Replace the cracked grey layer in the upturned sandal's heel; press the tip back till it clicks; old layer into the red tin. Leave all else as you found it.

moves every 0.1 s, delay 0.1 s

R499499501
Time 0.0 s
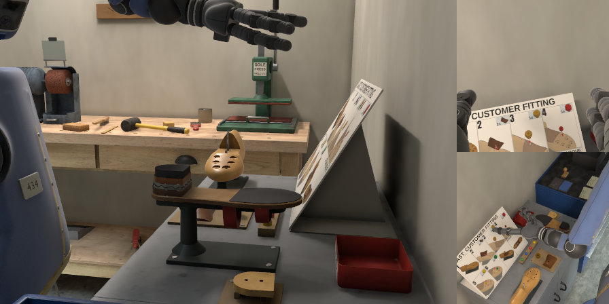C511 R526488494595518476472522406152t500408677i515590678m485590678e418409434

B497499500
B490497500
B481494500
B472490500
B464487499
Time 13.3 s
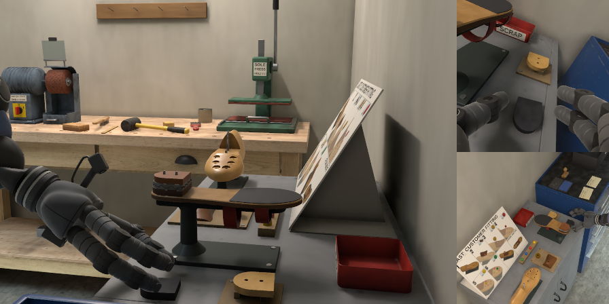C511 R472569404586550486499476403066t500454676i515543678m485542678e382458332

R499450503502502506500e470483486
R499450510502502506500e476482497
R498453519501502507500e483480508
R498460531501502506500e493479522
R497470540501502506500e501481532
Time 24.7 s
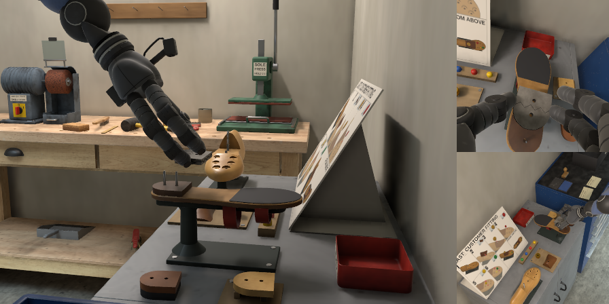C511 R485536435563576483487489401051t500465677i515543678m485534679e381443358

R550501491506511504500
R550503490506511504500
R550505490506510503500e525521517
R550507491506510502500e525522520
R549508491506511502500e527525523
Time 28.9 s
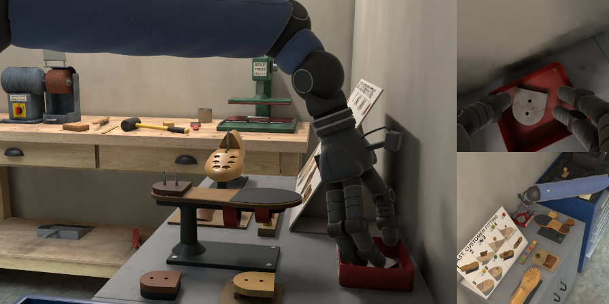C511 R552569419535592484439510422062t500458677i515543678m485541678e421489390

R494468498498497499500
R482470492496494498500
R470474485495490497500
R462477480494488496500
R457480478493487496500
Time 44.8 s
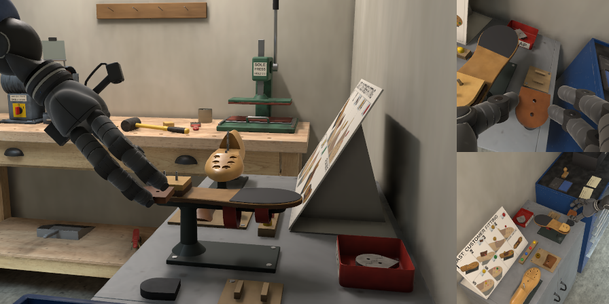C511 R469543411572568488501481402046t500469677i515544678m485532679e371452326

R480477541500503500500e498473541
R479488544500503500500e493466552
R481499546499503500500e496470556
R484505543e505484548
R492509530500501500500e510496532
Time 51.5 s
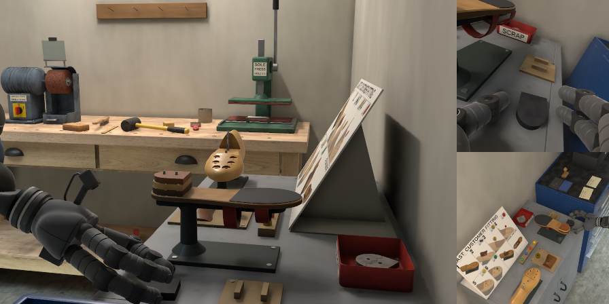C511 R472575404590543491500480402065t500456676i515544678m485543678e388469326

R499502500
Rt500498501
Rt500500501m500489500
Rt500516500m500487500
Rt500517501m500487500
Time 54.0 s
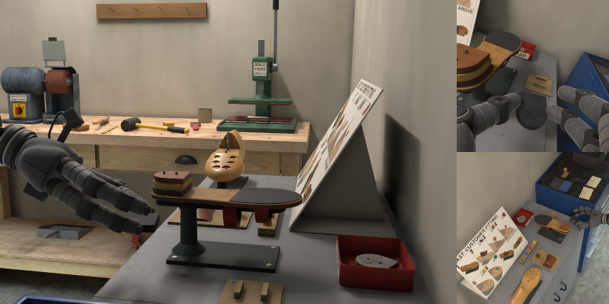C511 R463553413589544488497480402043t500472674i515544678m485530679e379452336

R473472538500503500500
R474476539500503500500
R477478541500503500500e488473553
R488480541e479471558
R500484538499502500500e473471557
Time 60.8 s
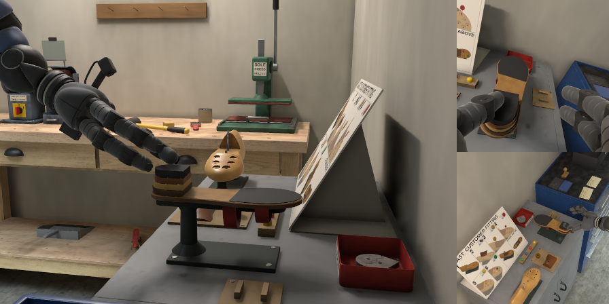C511 R469537428584547472482476405083t500444676i515550678m485550679e369429375

R474461508502500511500t500504501e470486477
R470460508503500513500t500507501e470489474
R472462508503500513500t500506500e474492478
R480471507503501510500e482495485
R487480506502501507500e489497491
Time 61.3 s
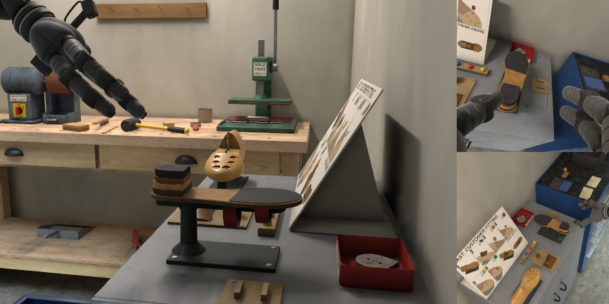C511 R456518432573563475487476404081t500447677i515550678m485550678e353422365

R493490504501500504500t500501500e496499495
hold
hold
hold
hold
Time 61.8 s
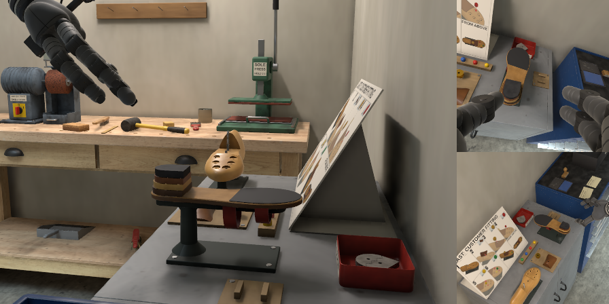C511 R453514433570567475488477403080t500448676i515550678m485550678e350421363

hold
hold
hold
hold
hold
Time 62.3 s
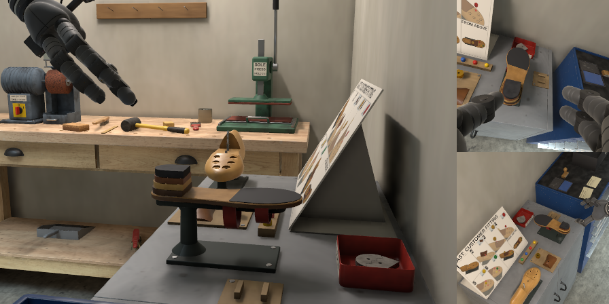C511 R453514433570567475488477403080t500448676i515550678m485550678e350421363

done
